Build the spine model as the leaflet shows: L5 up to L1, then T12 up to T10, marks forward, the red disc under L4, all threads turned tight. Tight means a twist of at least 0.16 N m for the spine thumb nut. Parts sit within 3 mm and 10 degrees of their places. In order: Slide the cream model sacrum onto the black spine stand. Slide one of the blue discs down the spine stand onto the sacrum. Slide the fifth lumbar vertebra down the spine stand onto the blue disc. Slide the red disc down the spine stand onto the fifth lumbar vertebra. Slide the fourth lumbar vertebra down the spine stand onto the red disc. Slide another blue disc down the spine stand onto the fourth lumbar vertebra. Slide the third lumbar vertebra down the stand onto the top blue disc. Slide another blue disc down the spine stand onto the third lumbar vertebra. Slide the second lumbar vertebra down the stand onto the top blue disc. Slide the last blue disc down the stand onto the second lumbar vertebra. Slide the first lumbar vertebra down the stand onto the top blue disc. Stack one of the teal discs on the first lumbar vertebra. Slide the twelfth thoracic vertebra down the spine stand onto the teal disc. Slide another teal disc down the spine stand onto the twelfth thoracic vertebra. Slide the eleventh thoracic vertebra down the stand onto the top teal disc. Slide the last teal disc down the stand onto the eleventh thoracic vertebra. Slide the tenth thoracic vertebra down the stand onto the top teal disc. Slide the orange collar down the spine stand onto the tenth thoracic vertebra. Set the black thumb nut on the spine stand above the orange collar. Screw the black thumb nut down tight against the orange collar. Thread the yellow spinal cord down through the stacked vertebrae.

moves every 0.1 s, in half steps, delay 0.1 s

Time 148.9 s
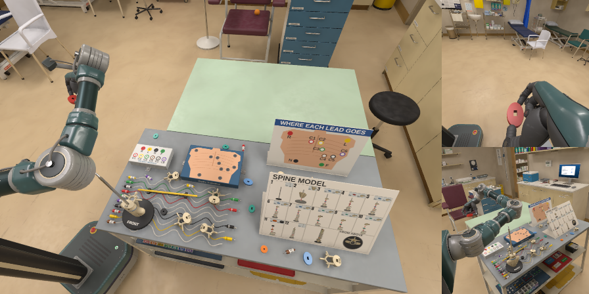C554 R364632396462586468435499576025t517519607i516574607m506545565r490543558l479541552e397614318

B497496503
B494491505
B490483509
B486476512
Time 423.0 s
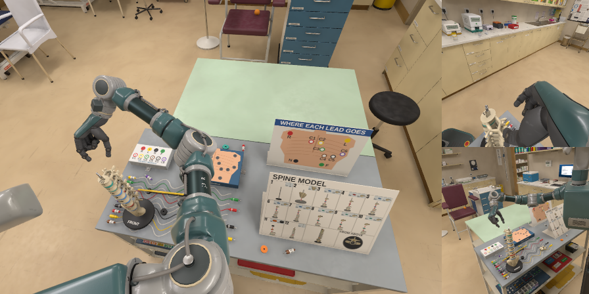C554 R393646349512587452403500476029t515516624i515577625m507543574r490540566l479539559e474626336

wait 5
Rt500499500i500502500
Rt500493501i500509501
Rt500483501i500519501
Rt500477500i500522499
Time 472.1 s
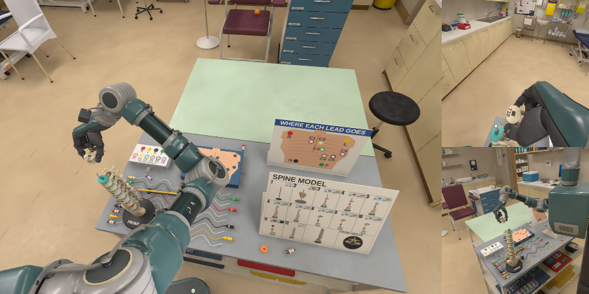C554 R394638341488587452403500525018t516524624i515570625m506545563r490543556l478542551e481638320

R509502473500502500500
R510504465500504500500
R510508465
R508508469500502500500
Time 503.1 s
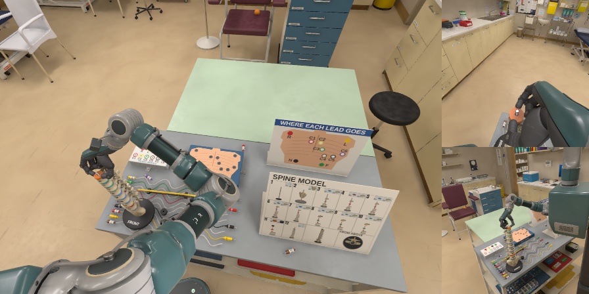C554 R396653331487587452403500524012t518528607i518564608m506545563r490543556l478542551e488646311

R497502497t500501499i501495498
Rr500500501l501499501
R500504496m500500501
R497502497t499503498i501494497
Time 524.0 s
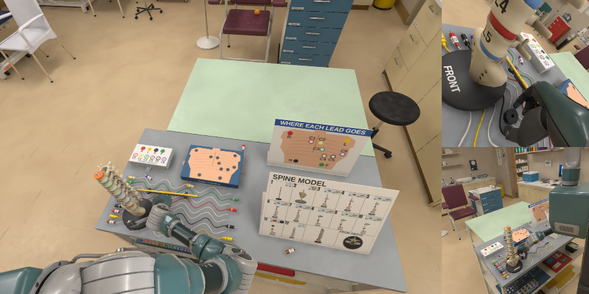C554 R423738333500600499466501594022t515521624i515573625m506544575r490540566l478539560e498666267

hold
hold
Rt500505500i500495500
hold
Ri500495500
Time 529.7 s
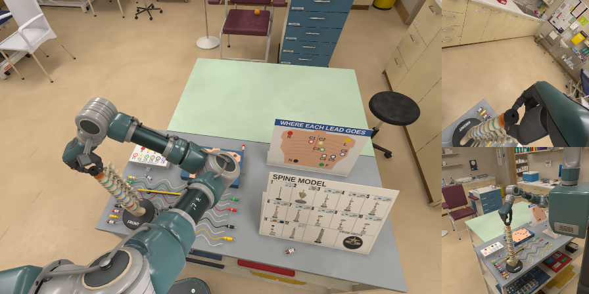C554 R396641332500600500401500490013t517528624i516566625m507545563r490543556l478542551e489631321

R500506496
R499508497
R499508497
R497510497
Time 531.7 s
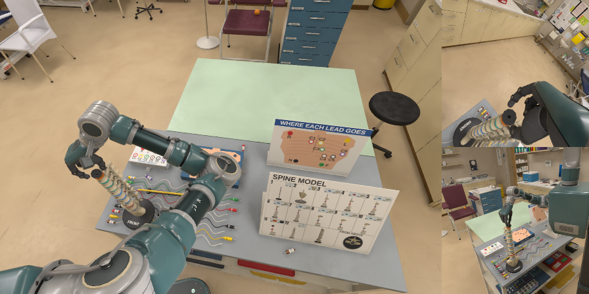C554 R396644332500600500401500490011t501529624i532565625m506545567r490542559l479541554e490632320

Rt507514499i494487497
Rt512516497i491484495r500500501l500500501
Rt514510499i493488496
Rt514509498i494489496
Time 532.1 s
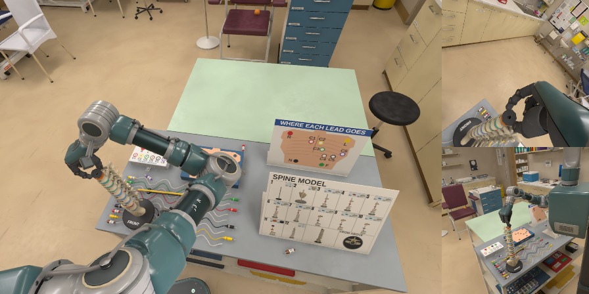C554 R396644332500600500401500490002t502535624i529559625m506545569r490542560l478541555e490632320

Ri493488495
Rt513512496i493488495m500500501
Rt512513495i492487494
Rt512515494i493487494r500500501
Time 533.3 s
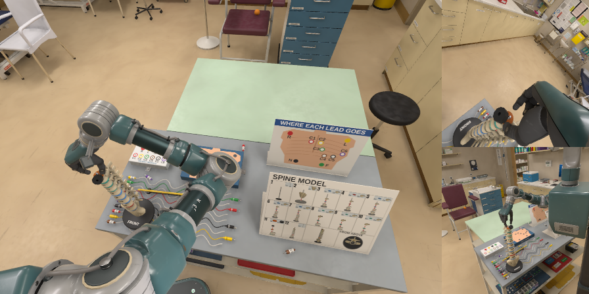C554 R396644332500600500401500490018t519524624i515570625m507545570r490542562l478541555e490632320

Rt483505500i516496500
Rt484507500i514493500
Rt493509500i506491500
Rt504512499i497488498
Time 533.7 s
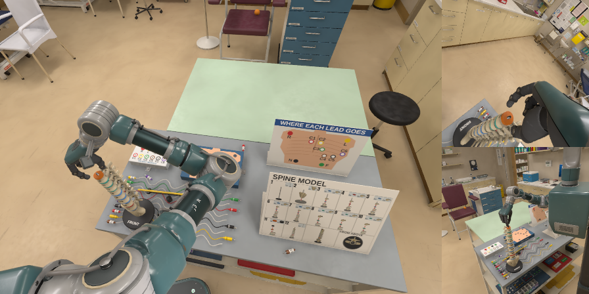C554 R396644332500600500401500490011t500529624i532565625m506545570r490542562l478541555e490632320

Rt511516498i492484496
Rt514510499i493488496
hold
Rt505501499i498499499
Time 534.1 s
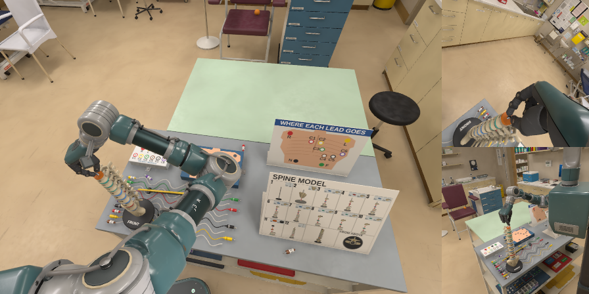C554 R396644332500600500401500490000t512543623i524549622m506545570r490542562l478541555e490632320

Rt504500498i498500499
Rt505501498i497500499
Rt506502498i497500499
Rt506502497i496500499
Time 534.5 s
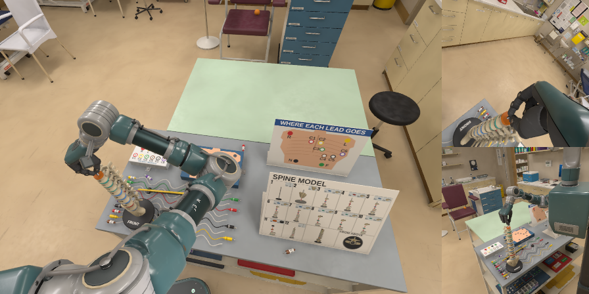C554 R396644332500600500401500490000t514543622i522550621m506545570r490542562l478541555e490632320

Rt507503497
Rt508504498i497499500
Rt505487504i496515505
Rt503485503i496516504
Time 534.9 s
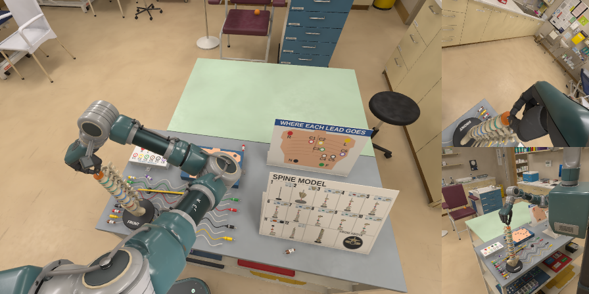C554 R396644332500600500401500490000t517541621i517553622m506545570r490542562l478541555e490632320

Rt500484502i497515502
Rt498491500i501508500
Rt491496500i507503500
Rt485502500i514498500
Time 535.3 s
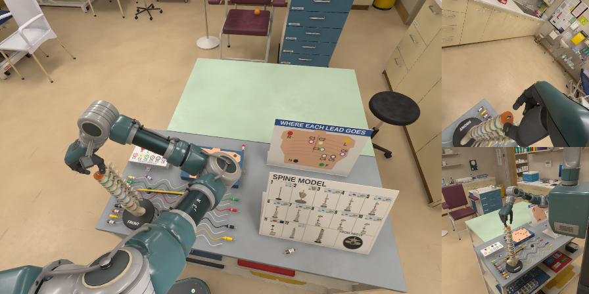C554 R396644332500600500401500490018t518524623i516570625m507545570r490542562l478541555e490632320

Rt483507500i515494500
Rt490509501i510492500
Rt500511500i501490499
Rt509514499i494486497
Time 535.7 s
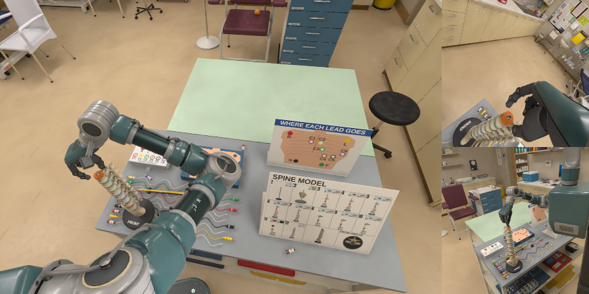C554 R396644332500600500401500490008t500531624i532563625m506545570r490542562l478541555e490632320

Rt512515497i492484495
Rt511507499i495491497
Ri497497498
Rt505499499i498501499
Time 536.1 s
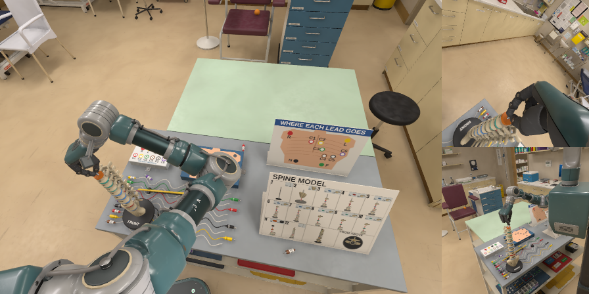C554 R396644332500600500401500490000t513545623i525548621m506545570r490542562l478541555e490632320

Ri497500499
Rt506501498i497500500
Rt506501498i496500500
Rt507502498
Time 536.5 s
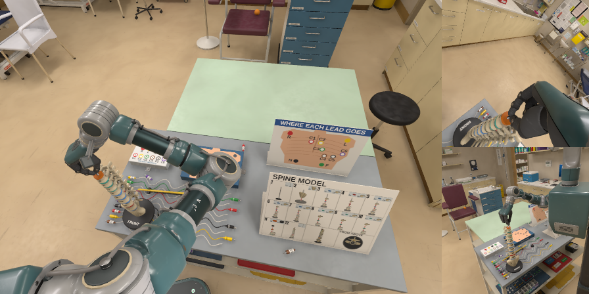C554 R396644332500600500401500490000t513543621i521550621m506545570r490542562l478541555e490632320

Rt508503498i497499500
hold
Rt505500500i498502501
Rt504491501i498510502
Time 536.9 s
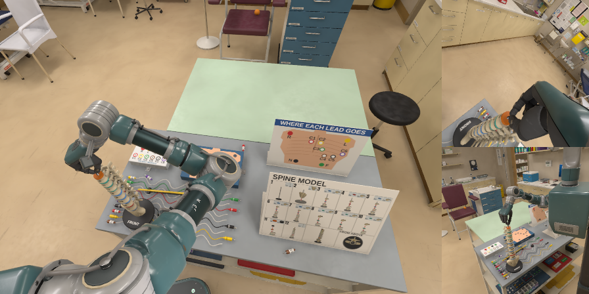C554 R396644332500600500401500490000t517541621i517552622m506545570r490542562l478541555e490632320

Rt502484503i497518503
Rt501484503
hold
Rt499496500i500503500
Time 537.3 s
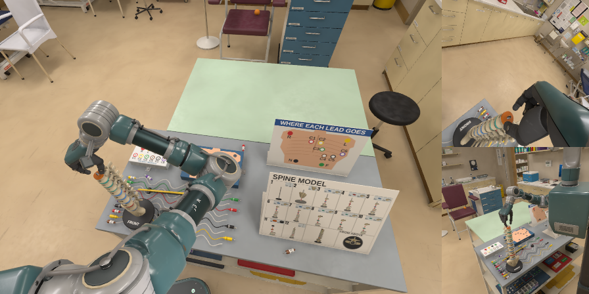C554 R396644332500600500401500490017t519525624i515569625m507545570r490542562l478541555e490632320

Ri501501500
Rt501500500i500499500
Rt499500500i499500500m500500501r500500501
Rt497500500i500501500m500499504r500498504l500500502
Ri500501500
Rt498497500i500502500m500499503r500499503
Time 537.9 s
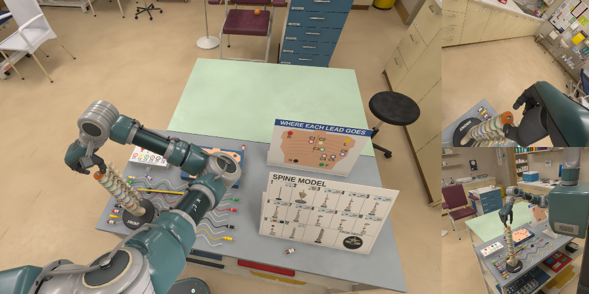C554 R396644332500600500401500490019t517523624i515571625m507544571r490541563l478541556e490632320

R499492497l500500501
R499482497i500501500
R503466497499502504500l501498502
R512454498498506506500
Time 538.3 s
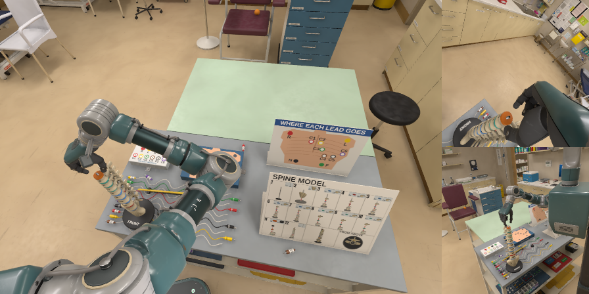C554 R396642332500600500401500490022t515521624i515573625m507543574r490540566l478541558e489632321

R523446503499510508500l500499501
R532446506499514508500
R543458511500518506500
R555476518498520506500
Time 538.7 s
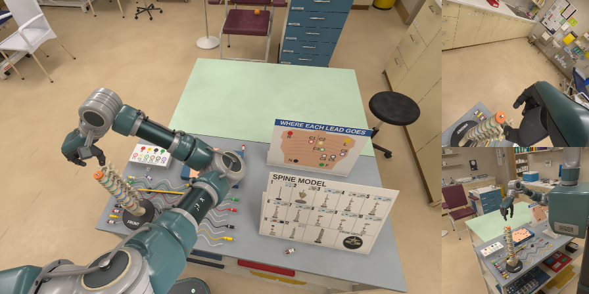C554 R401632333495600499400495496022t515521624i515573625m507543574r490540566l478539559e493628320

R568504525499524504500
R575530532499526502500
R580556537500526496500
R582576537499526493500
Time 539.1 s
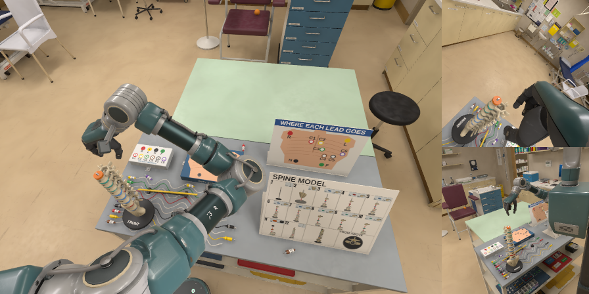C554 R414632339492600499401492513022t515521624i515573625m507543574r490540566l478539559e506627312

R580590537500526494500
R578596531500526494500
R574600525499528491500
R566604518499528491500
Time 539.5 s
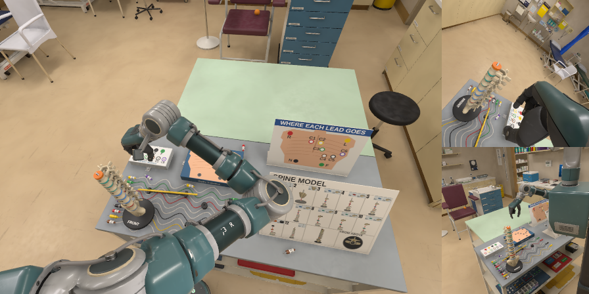C554 R431649347495600499405496531022t515521624i515573625m507543574r490540566l478539559e520627298

R561612509499530493500
R556616501500532494500
R555618492500534494500
R553618487500536496500
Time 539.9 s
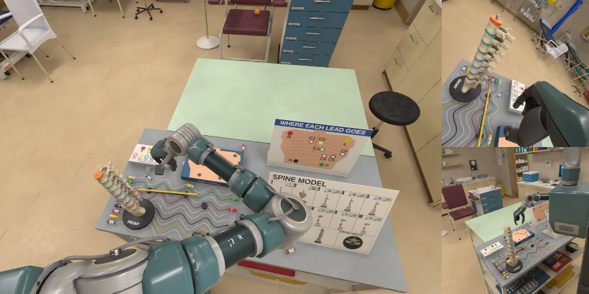C554 R444672350500600499413501550022t515521624i515573625m507543574r490540566l478539559e527627286

R555618481501538498500
R556618477501542498500
R560616474503544499500
R559612472502544501500
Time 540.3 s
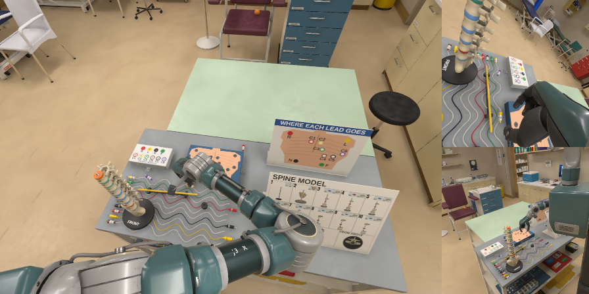C554 R456696347502600498430503571022t515521624i515573625m507543574r490540566l478539559e530628276

R554604472502542501500
R549592474502538501500
R541576478503530499500
R533558483503524499500
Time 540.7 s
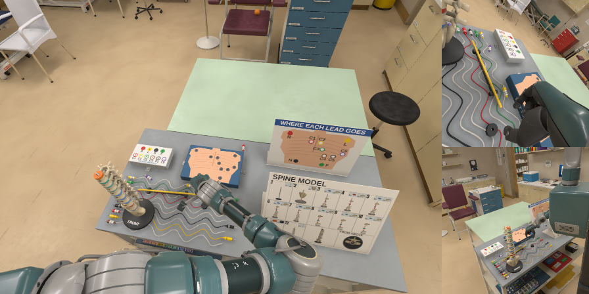C554 R467717342500600499453501588022t515521624i515573625m507543574r490540566l478539559e529636264

R522540489503518499500
R512526492502512501500
R504512495
hold
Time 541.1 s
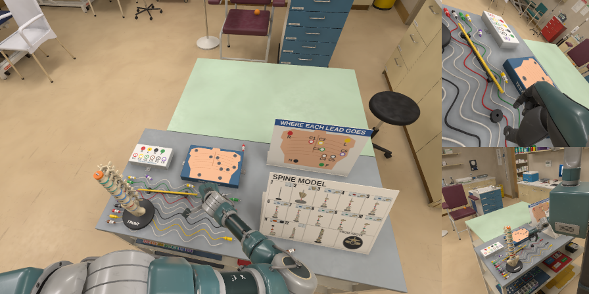C554 R472727339499600500465500594022t515521624i515573625m507543574r490540566l478539559e526642257

hold
hold
hold
R493506497
R488514497
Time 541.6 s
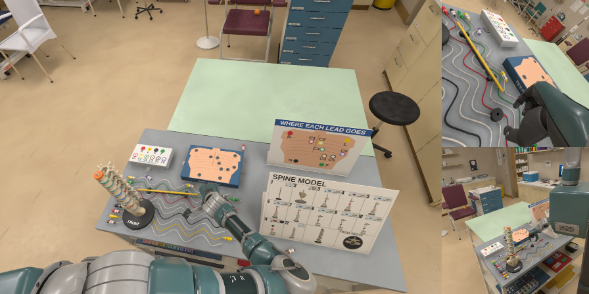C554 R472728339499600500466500594022t515521624i515573625m507543574r490540566l478539559e525643257

R482528497499502497500
R479536498
R483540495
R488534497
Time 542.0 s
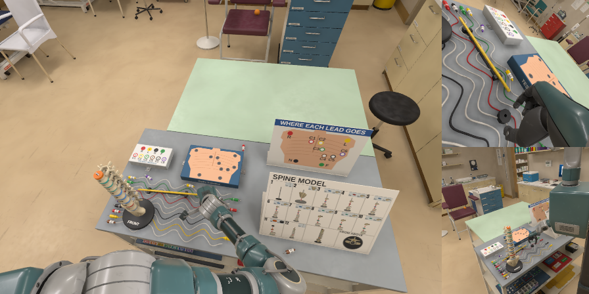C554 R469733339500600500467500594022t515521624i515573625m507543574r490540566l478539559e521648256

R493526497
R494516498
hold
R499502497
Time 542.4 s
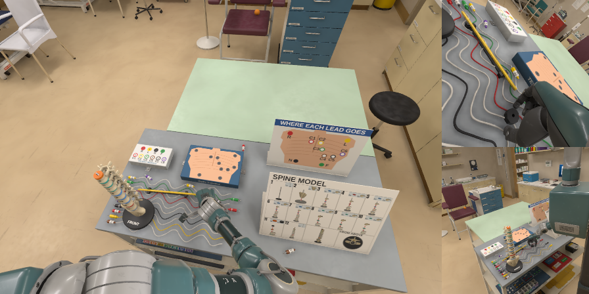C554 R468738339500600500467500594022t515521624i515573625m507543574r490540566l478539559e518652256

hold
hold
Rt500502500i500497500
Rt500504500i500495500
Ri500495500
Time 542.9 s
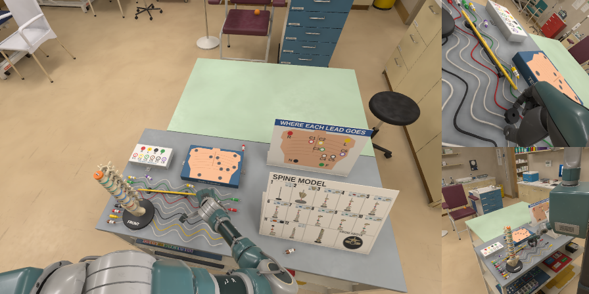C554 R468739339500600500467500594021t515522624i515571625m507543574r490540566l478539559e518652256

Rt500504500i500495500
Rt500503500i500495500
Rt500503500i500495500
Ri501496499
Rt501511497i502488496m500500498r500500498l501500498
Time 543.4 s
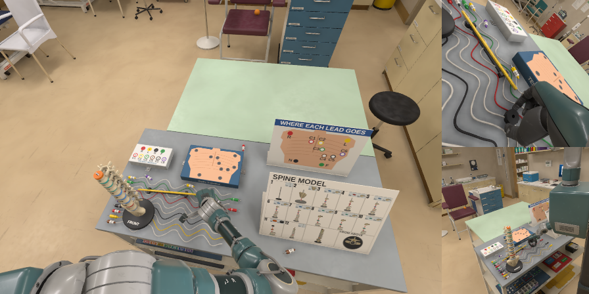C554 R468738339500600500467500594015t515525624i515566626m507543574r490540566l478539559e518652256

Rt502520494i503481493m500500497r500500497
Rt502521494m500500497r500500497l501501497
R498496499t502522494i503481494m500500497r500500497
R498490499m500500497r500500497l501500498
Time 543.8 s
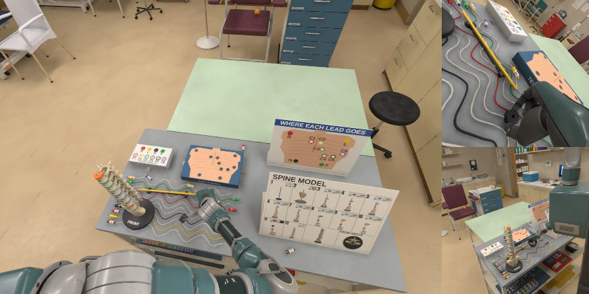C554 R468739339500600500467500594013t515526624i515564625m507543571r490540563l479539557e518652256

R498482499t502521494m500500497r500500497l500500498
R499470497500498500500i503479493m500500497r500500497l500500498
R496454499500496500500
R494434500500492500500m500500497r500501497l500501498
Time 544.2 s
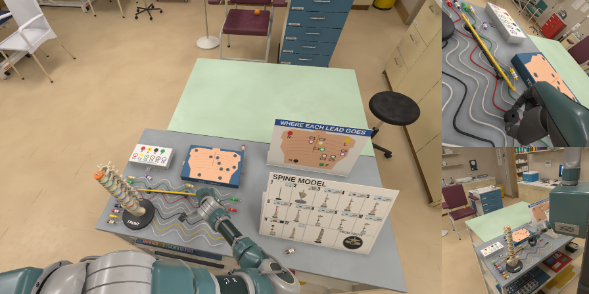C554 R468735339500600500466500594012t515527624i516565625m507544568r491540560l479540554e519650256

R487418499500484500500
R481402499500474500500
R475392498500464500500m500501498r499501499l500501499
R470382501500456500500
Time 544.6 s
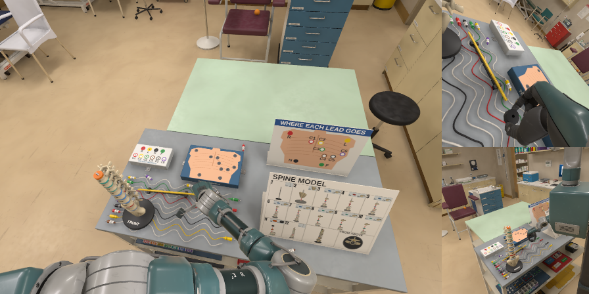C554 R466720339500600500457500590012t515527624i516565625m507544565r491541557l479541552e527639260

R468378500500448500500
R466374499500446500500r500501499l500500499
R465372497499444502500
R463372496499444502500
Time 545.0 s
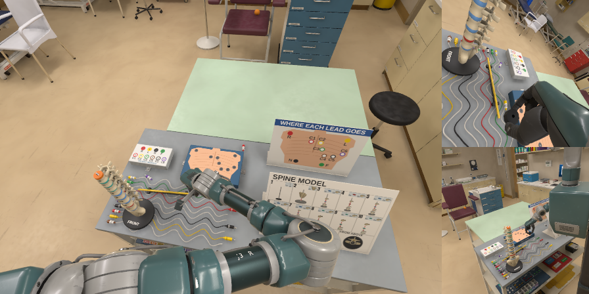C554 R461696339501600500429501571013t515527624i515565625m507545563r490542556l478542551e535618272

R463372496499444502500
R462372498499444502500
R462372498499442502500
R460376499499444502500
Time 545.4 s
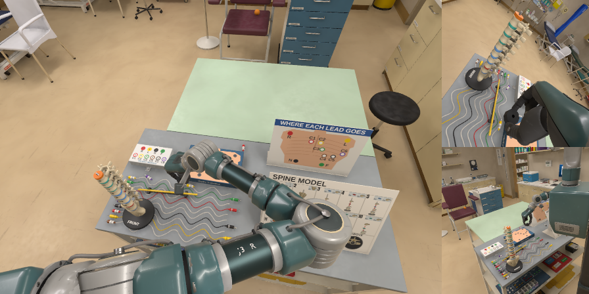C554 R454670338501600500408501539013t515527624i515565625m507545563r490542556l478542551e536610277

R456384497499448502500
R443400497500456500500
R428416497500464500500
R409440496498474499500
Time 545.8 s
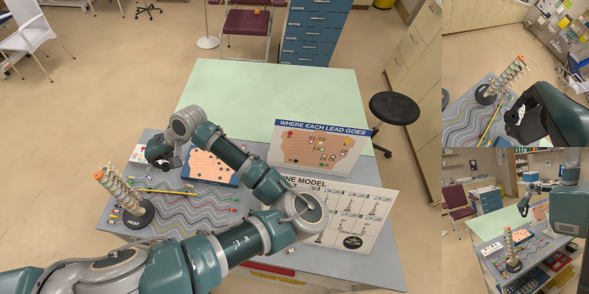C554 R446647338500600500400500504013t515527624i515565625m507545563r490542556l478542551e529618289

R396460495498482499500
R384480494
R376492493499496502500
R374498492
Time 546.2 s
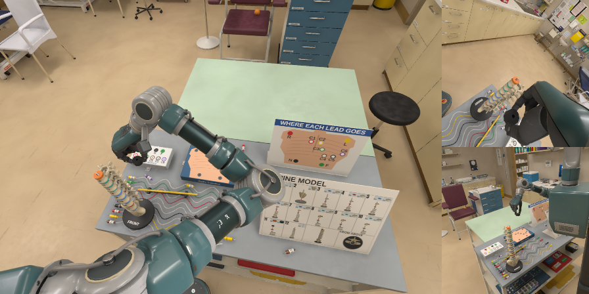C554 R426638338501600500401501490013t515527624i515565625m507545563r490542556l478542551e512626308

R380498493
R399498494
R419500493
R442500494
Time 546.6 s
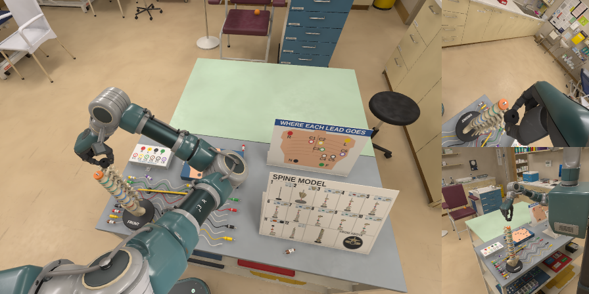C554 R402638337500600499401500489013t515527624i515565625m507545563r490542556l478542551e492629320

R461498495
R482498497
R493500497
hold
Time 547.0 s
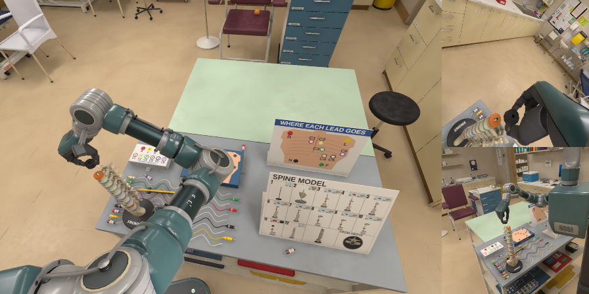C554 R393638337500600500401500489013t515527624i515565625m507545563r490542556l478542551e485630324

hold
R501504492
R503508486
R508512480
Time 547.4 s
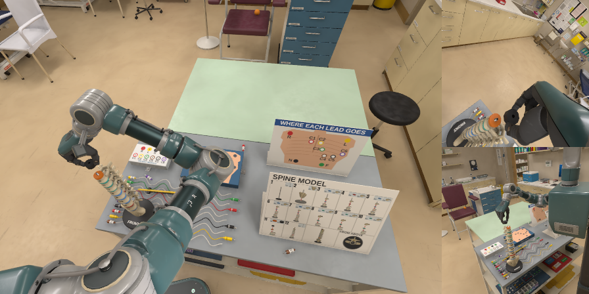C554 R394639336500600500401500489013t515527624i515565625m507545563r490542556l478542551e485630323

R509516478
R507514481
R503510488
R500504496501500498500
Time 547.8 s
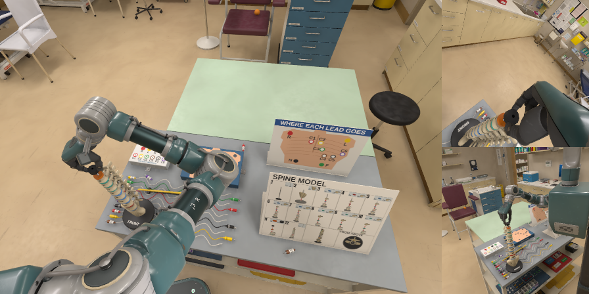C554 R396642333500600500401500489013t515527624i515565625m507545563r490542556l478542551e488632321

hold
hold
R497500497
hold
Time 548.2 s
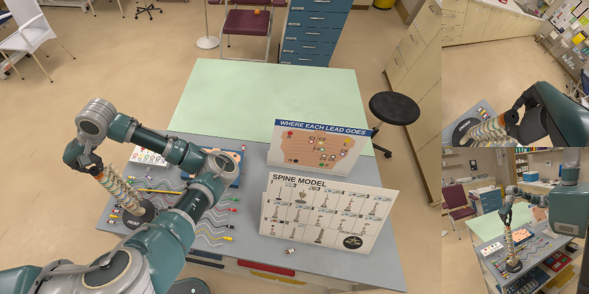C554 R396642333500600500401500489013t515527624i515565625m507545563r490542556l478542551e488632321

R498504495
R498506495
R499510497
R499510497
R499510497
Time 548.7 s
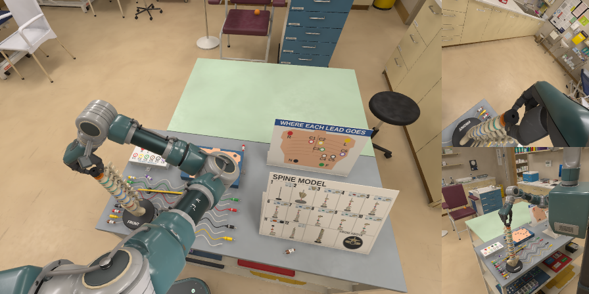C554 R396643332500600500401500489013t515527624i515565625m507545563r490542556l478542551e489632320

R497510497
R499500497
R499498497
hold
